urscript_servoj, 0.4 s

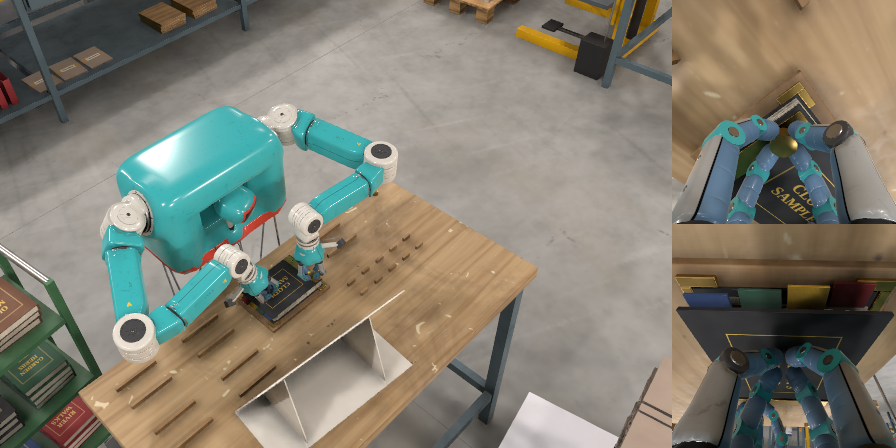R joints 65 46 -64 132 74 -73 -39, 310 -59 56, 2 41 -91, -72 64 27, 9, tips 0 -11 123, 11 0 123, 0 11 123, -12 0 123. L joints 81 35 -73 115 -95 90 102, 351 67 57, 0 1 -100, 99 12 0, 16, tips 0 14 123, 15 0 122, 0 -15 123, -15 0 122. Torso joints 429. Base. Camera 1316 -731 1494, -52 48 -71, 71 70 -4
servoj([1.1355, 0.8070, -1.1238, 2.3107, 1.2983, -1.2716, -0.6872]) # right
rq_move(238) # right
set_thumb([0.000, -0.011, 0.123]) # right
set_index([0.011, 0.000, 0.123]) # right
set_middle([0.000, 0.011, 0.123]) # right
set_ring([-0.012, 0.000, 0.123]) # right
servoj([1.4135, 0.6129, -1.2746, 2.0071, -1.6599, 1.5669, 1.7818]) # left
rq_move(223) # left
set_thumb([0.000, 0.014, 0.123]) # left
set_index([0.015, 0.000, 0.122]) # left
set_middle([0.000, -0.015, 0.123]) # left
set_ring([-0.015, 0.000, 0.122]) # left
set_torso([0.429])
set_base([0.000, 0.000, 0.0000])

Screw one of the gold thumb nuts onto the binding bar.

servoj([1.1295, 0.8065, -1.1302, 2.3059, 1.2931, -1.2710, -0.6904]) # right
rq_move(215) # right
set_thumb([0.000, -0.021, 0.127]) # right
set_index([0.019, 0.000, 0.126]) # right
set_middle([0.000, 0.011, 0.124]) # right
set_ring([-0.011, 0.000, 0.123]) # right
servoj([1.4137, 0.6133, -1.2763, 2.0086, -1.6594, 1.5653, 1.7482]) # left
rq_move(255) # left
set_thumb([0.000, 0.006, 0.119]) # left
set_index([0.004, -0.002, 0.117]) # left
set_middle([-0.002, -0.001, 0.116]) # left
set_ring([-0.002, -0.002, 0.116]) # left
set_base([0.000, 0.000, 0.0005])
